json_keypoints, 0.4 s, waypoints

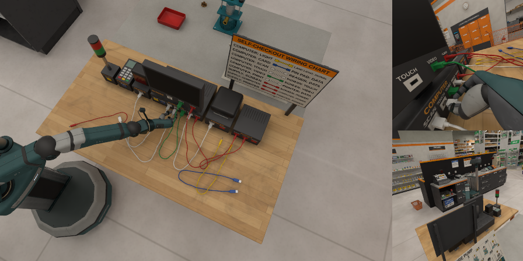R 602 690 900, 0 88 -47, 100 -1 -3, 4, tips 15 34 124, 16 61 125, 7 45 63. Base. Camera 943 256 2088, -15 31 -94, 91 42 0
{"arm": {"points": [603.0, 583.9, 957.0, 590.6, 689.7, 900.6, 614.3, 689.5, 899.9], "thumb": [15.4, 34.0, 123.8], "index": [15.6, 60.6, 125.0], "middle": [6.8, 44.7, 63.2]}, "base": [0.0, 0.0, 0.000]}

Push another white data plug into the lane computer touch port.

{"arm": {"points": [604.4, 587.6, 955.3, 593.7, 693.5, 899.0, 613.7, 693.3, 898.5], "thumb": [16.2, 41.1, 121.8], "index": [16.6, 54.2, 123.0], "middle": [6.7, 44.7, 63.4]}, "base": [-0.1, 0.0, 0.000]}
